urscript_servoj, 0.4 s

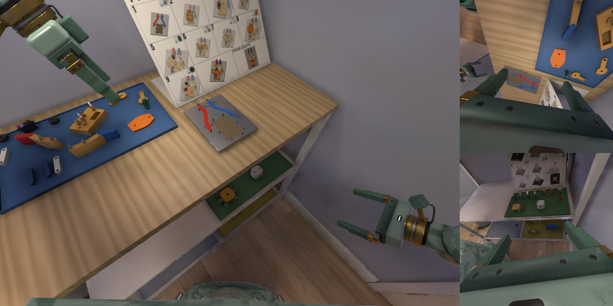R joints -28 57 8 107 134 -40 98, 381 -344 697, 55 65 -52, 77 -64 2, 110. L joints 92 55 -55 98 144 -123 34, 530 265 992, 4 -36 -93, 80 57 -19, 110. Torso joints 214. Base. Camera 194 1 1236, 57 1 -82, 2 -100 0
servoj([-0.4916, 0.9947, 0.1350, 1.8651, 2.3311, -0.6938, 1.7168]) # right
rq_move(0) # right
servoj([1.5990, 0.9666, -0.9674, 1.7094, 2.5098, -2.1478, 0.5960]) # left
rq_move(0) # left
set_torso([0.214])
set_base([0.000, 0.000, 0.0000])

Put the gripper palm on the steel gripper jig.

servoj([-0.4968, 0.9975, 0.1404, 1.8699, 2.3327, -0.6919, 1.7175]) # right
servoj([1.9536, 0.8662, -1.3618, 1.6185, 2.3977, -2.4172, 0.2312]) # left
set_torso([0.213])
set_base([0.000, 0.000, 0.0002])
